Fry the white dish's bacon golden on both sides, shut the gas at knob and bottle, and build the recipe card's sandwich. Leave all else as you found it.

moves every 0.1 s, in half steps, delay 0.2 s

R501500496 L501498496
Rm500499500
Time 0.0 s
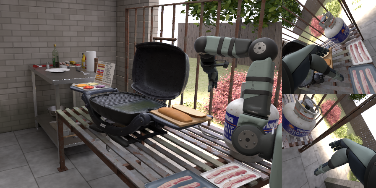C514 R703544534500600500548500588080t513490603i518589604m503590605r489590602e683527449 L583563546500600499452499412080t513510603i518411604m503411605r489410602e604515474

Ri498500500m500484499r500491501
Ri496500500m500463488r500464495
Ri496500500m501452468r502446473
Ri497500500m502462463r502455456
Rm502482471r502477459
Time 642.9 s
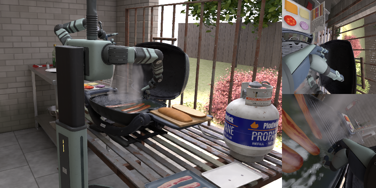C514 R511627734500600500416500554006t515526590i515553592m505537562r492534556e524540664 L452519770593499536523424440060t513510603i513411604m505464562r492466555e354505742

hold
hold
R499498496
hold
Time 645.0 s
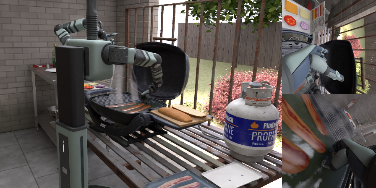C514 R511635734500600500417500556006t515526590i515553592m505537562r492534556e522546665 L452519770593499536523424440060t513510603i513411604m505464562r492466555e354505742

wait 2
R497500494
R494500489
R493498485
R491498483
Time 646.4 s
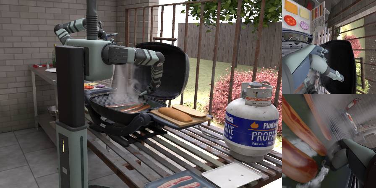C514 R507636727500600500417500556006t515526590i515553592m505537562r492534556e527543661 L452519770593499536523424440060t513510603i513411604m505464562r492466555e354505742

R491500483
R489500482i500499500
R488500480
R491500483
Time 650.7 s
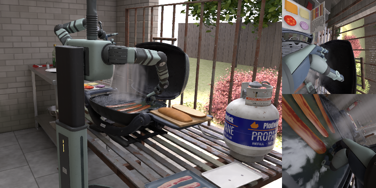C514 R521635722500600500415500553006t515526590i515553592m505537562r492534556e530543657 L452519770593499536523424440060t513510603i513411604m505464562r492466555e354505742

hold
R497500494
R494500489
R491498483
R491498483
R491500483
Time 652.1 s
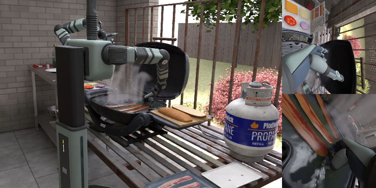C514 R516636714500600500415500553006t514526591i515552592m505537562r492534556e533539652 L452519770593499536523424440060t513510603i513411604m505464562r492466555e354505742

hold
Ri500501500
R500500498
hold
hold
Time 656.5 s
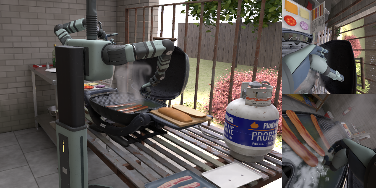C514 R509612706489599504419489557006t515526590i515553592m505537562r492534556e540523635 L452519770593499536523424440060t513510603i513411604m505464562r492466555e354505742

R493466473508514535500e517532434
R493468471508514535500e513536435
R495468470508514533500e508530440
R495468470510514533500e505530444
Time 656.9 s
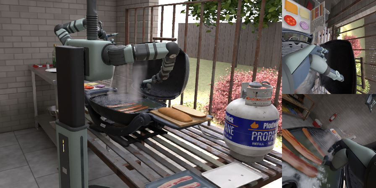C514 R507603700465593512431465564006t515526590i515553592m505537562r492534556e544528620 L453519770593500536523424440060t513510603i513411604m505464562r492466555e354504742

R493468473510514533500e503534443
R493468473508514535500
R493470471508512535500
R493470471510514533500
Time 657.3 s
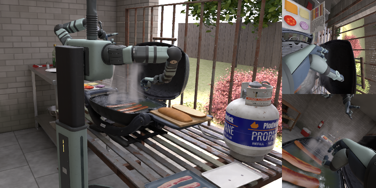C514 R505596695445580523449446567006t515526590i515553592m505537562r492534556e545535607 L453519769593499536523424440060t513510603i513411604m505464562r492466555e354505742

R493470473508514533500
R493470473508514533500
R491470473510514533500
R491470471510514533500
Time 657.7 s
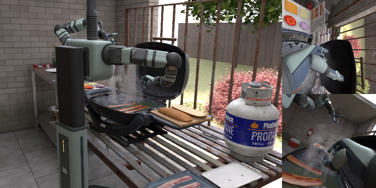C514 R504589689429562533472432568006t515526590i515553592m505537562r492534556e543541596 L453519769593499536523424440060t513510603i513411604m505464562r492466555e354505742

R491470471508514535500
R489470473508514535500
R489470473510514533500
R489470473510514533500
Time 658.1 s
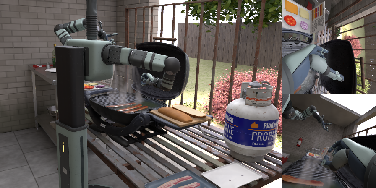C514 R502582684420541545498424565006t515526590i515553592m505537562r492534556e540546588 L453519769593499536523424440060t513510603i513411604m505464562r492466555e354505742

R489470473508514533500
R489470473508512533500
R489472473509512531500
R490478477506510525500
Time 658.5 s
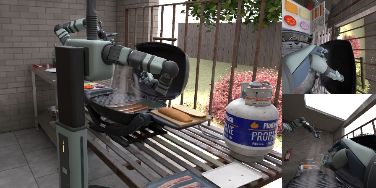C514 R500574679419517555524423559006t515526590i515553592m505537562r492534556e537549583 L453519769593500536523424440060t513510603i513411604m505464562r492466555e355505742

R493484485505508519500
R497492492
R497498496
R498498498500500500500
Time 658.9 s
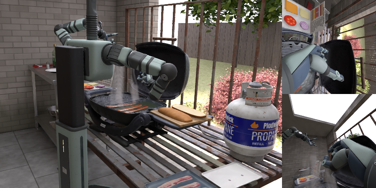C514 R498569675421500562541425553006t515526590i515553592m505537562r492534556e536552582 L453519769593499536523424440060t513510603i513411604m505464562r492466555e355505742

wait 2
Rt500498502i500502503m500500502
Rt500490510i498512511m499501514r500499508
Rt500476514i498524514m498516533r499502527
Rt501470512i502529510m498544540r498529544
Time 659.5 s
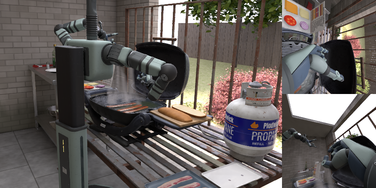C514 R498569675421500562541426553010t515524593i514557596m505536566r492533557e536552582 L453519769593500536523424440060t513510603i513411604m505464562r492466555e355505742

Rt499473504i502522502m499547530r498552539
Rt498485499i502513498m500538512r499549521
Rt498493498i503505499m500520501r499533504
Rm500509499r500515498
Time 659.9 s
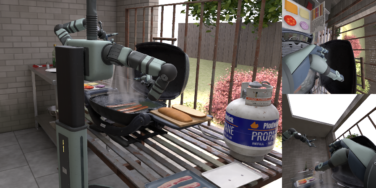C514 R498569675421500562541426553080t514492604i515586605m503583606r490579604e536552582 L453519769593500536523424440060t513510603i513411604m505464562r492466555e355505742

hold
B500497498
B502491492
B503482485
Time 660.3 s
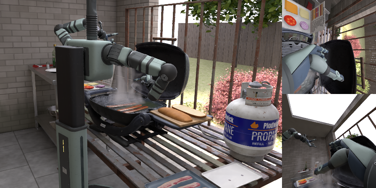C514 R499569674421501562541426553080t513490603i518589604m503590605r490589602e536552581 L453519769594499535522423440060t513510603i513411604m505464562r492466555e355505742

B505472477
B506463470
B507455464
B507449459
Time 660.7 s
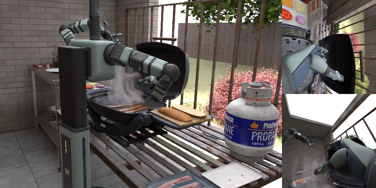C514 R510569663425501567544426550080t513490603i518589604m503590605r490590602e541552567 L470519761596499529518423438060t513510603i513411604m505464562r492466555e372504739

B508444454
B508440451
B509437449
B509436448
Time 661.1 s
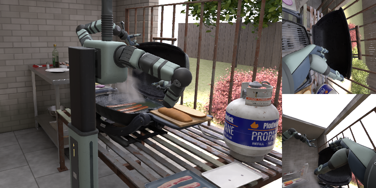C514 R532569636435501576551426544080t513490603i518589604m503590605r490590602e550552537 L506519738599499516510423436060t513510603i513411604m505464562r492466555e405505730

B508436447
B508437449
B508441452
B508445455
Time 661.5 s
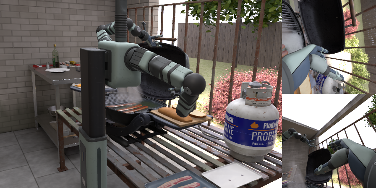C514 R555569596450500586558426534080t513490603i518589604m503590605r490590602e555552500 L548519701600500498499424435060t513510603i513411604m505464562r492466555e442505714

B507451459
B506457465
B506464471
R495498505 B505473478
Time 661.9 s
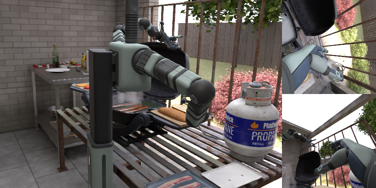C514 R566570567460500592561426527080t513490603i518589604m503590605r490590602e554552471 L571519672599500487491424436060t513510603i513411604m505464562r492466555e469505698

B503483485
B501492493
hold
hold
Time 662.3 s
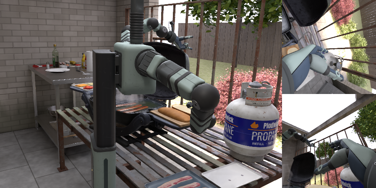C514 R569570558464500593562426524080t513490603i518589604m503590605r490590602e553552460 L578519663599500483489424436060t513510603i513411604m505464562r492466555e479505690

hold
hold
hold
hold
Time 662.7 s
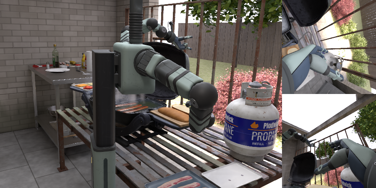C514 R569569560464501593562426525080t513490603i518589604m503590605r490590602e553552460 L577519664599499483489423437060t513510603i513411604m505464562r492466555e479505690

hold
hold
hold
R498502500 L498502500
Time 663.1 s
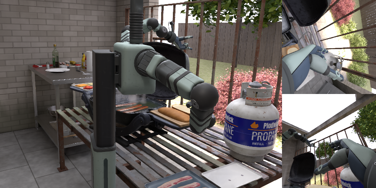C514 R569569559464500593562426525080t513490603i518589604m503590605r490590602e553552460 L578519664599500483489424436060t513510603i513411604m505464562r492466555e480505690

R498508498e500510500 L498508498e502508500
R498518498e500520500 L498518498e502520500
R498528498e500530500 L498528498e500530500
R498536500e502538502 L498536500e500536500
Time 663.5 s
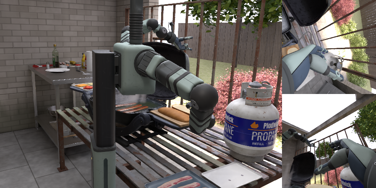C514 R569572559464500593562426525080t513490603i518589604m503590605r490590602e553554460 L578521664599500483489424436060t513510603i513411604m505464562r492466555e480507690

R498544500e503544504 L498544500e500542500
R498552500e505550505 L498552500e502546502
R498548500e503546504 L498546498e502544502
R498540500e500540502 L496538499e502540500
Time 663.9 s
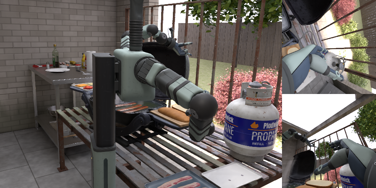C514 R569582559464500593562426525080t513490603i518589604m503590605r490590602e554563461 L578531664599500483489424436060t513510603i513411604m505464562r492466555e480516691

R498534498e500536500 L496534499e500538500
R498536498e500538500 L498536500e500538500
R498536500e500540500 L498536500e500538500
R498540500e500540502 L498538500e500540500
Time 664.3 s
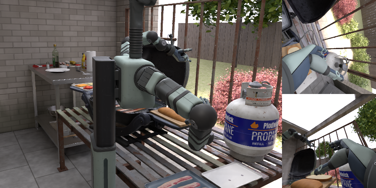C514 R569590559464500593562426524080t513490603i518589604m503590605r490590602e554572461 L578540664599500483489424437060t513510603i513411604m505464562r492466555e480525691

R498538500e500540500 L498538498e502540500
R498540498e500540500 L498540498e502540500
R498538498e500540500 L498538498e500540500
R498540500e500542500 L498540500e500542500
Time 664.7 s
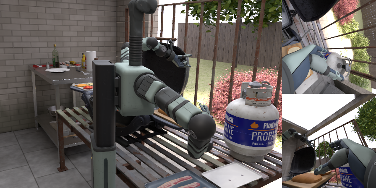C514 R569599559464500593562426525080t513490603i518589604m503590605r490590602e554581461 L578549664599500483489424437060t513510603i513411604m505464562r492466555e480533691

R498540500e500542500 L498540500e500542500
R498540500e502542502 L496540501e500542500
R498540498e502542502 L496540499e500540500
R498540498e500540500 L498538498e502540500
